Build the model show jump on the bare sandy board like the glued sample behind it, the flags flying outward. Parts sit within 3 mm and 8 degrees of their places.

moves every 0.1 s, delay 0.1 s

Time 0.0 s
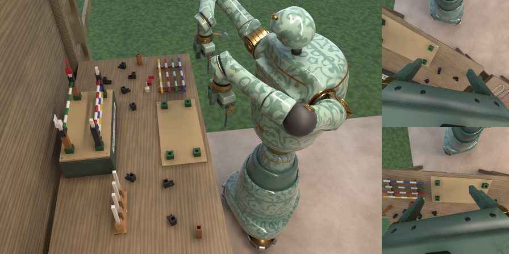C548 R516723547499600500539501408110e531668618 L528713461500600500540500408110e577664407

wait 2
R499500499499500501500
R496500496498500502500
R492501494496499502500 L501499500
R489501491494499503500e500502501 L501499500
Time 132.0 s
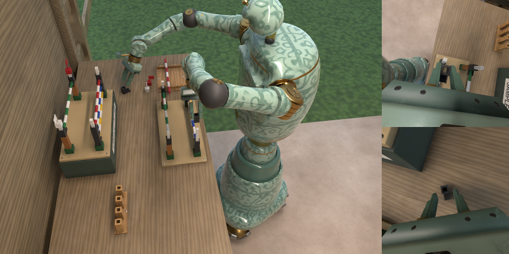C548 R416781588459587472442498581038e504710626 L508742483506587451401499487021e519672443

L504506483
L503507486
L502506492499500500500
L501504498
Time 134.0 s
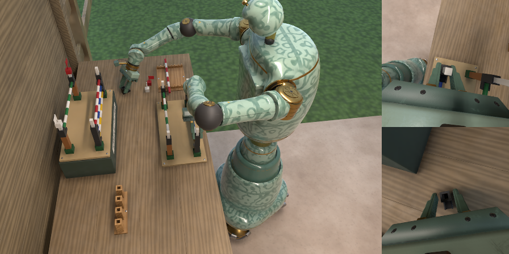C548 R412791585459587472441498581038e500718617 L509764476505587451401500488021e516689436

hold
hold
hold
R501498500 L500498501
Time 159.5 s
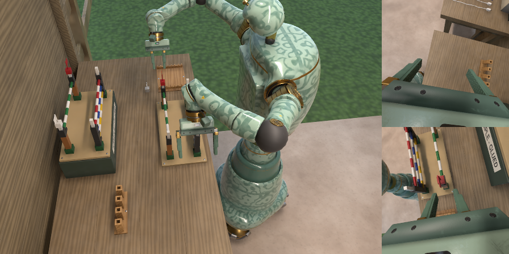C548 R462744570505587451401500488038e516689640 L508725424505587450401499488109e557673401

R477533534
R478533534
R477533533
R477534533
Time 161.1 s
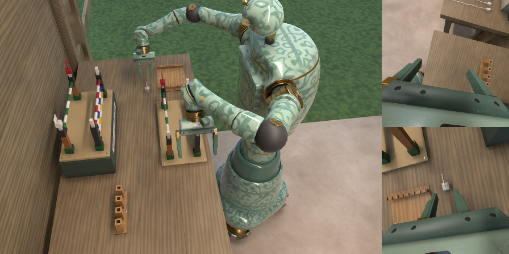C548 R443782595505587452401500488038e507708632 L508725424505587450401499488109e557673401

R503526486
R502524486
R501518489
R501513493500500500500
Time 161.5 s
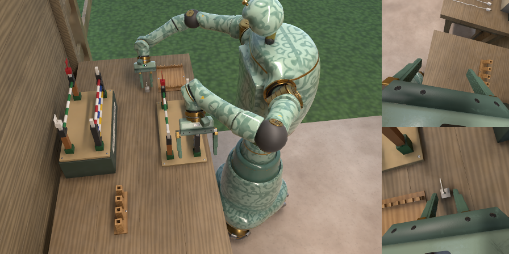C548 R444792589506588452401500488038e506714628 L508725424505587450401499488109e557673401

R501507497
hold
hold
R501499500500500500476
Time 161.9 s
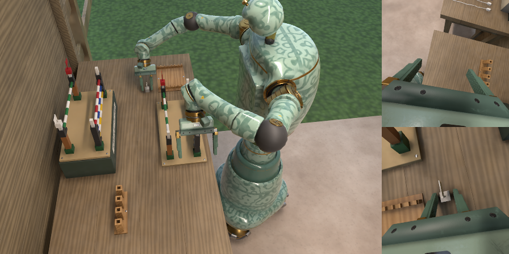C548 R444794588506588452401500488038e505715627 L508725424505587450401499488109e557673401

hold
hold
hold
R500498500
R500489499e500490502
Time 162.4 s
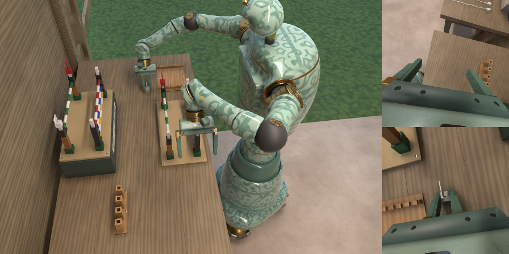C548 R444794588506588452401500488022e505715627 L508725424505587450401499488109e557673401

R502479497
R505468487
R509461475
R511459468
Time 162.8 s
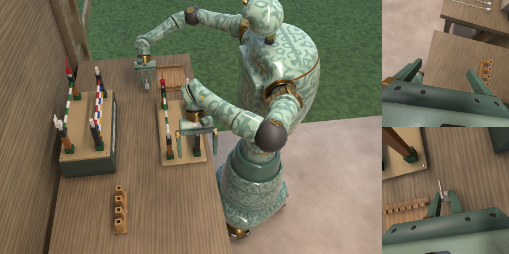C548 R446781582505588453401500489022e506706631 L508725424505587450401499488109e557673401

R513460464
R513461463
R513463463
R514465460
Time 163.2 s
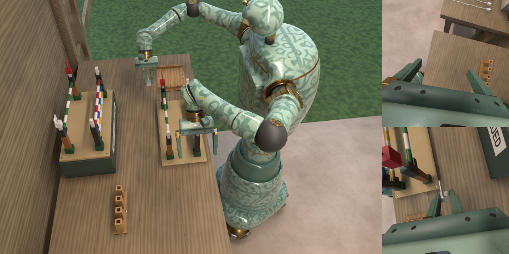C548 R451765566505588452401500489022e507697630 L508725424505587450401499488109e557673401

R514467459e495478487
R514471457
R515475455
R517483453
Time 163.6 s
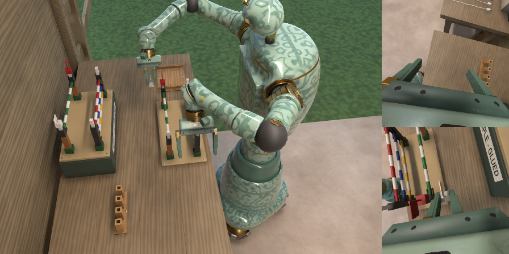C548 R456753550505588452401500489022e505690626 L508725424505587450401499488109e557673401

R517489451
R517494449
R518496449
R518496450
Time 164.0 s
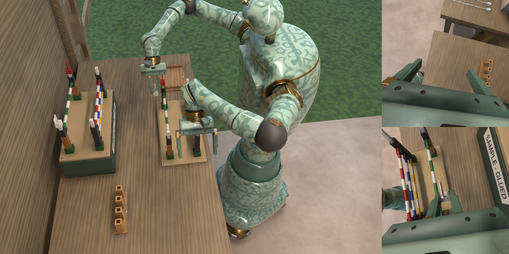C548 R464749525505588452401500489022e499686611 L508725424505587450401499488109e557673401

R518495450
R518494449e494492459
R517494449
R516494453
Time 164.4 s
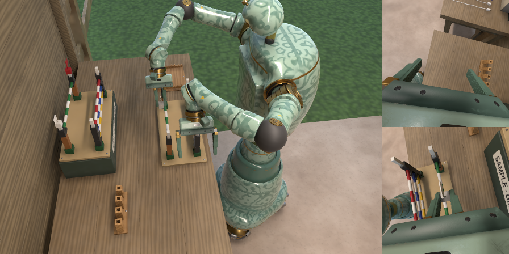C548 R471747503505588452401500489022e496683594 L508725423505587450401499488109e557673401

R515494457
R511497469
R507499481
R503500492
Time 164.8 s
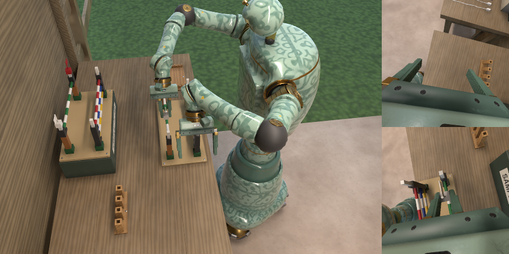C548 R476745488505587452401499489022e496682582 L508725423505587450401499488109e557673401

hold
hold
hold
R502500492
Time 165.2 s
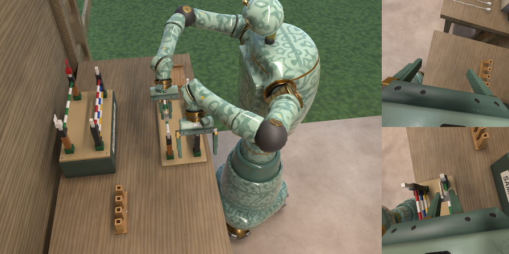C548 R476746488505587451401499489022e496682581 L508725424505587450401499488109e557673401

R503500482
R505501474500499500500
R505501470
R504503476
